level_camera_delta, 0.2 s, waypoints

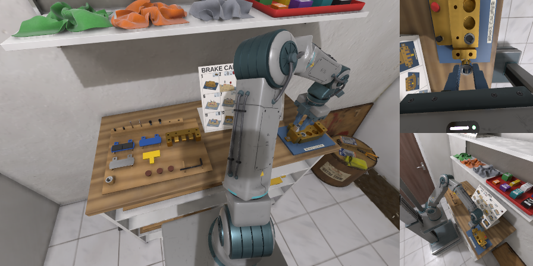R 416 495 483, 0 100 0, 33 0 -95, 24. Base. Head -15 49. Camera 611, 0 75 66, 100 0 0

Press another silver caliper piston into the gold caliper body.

R551509508500507500477 B500500500 E501500
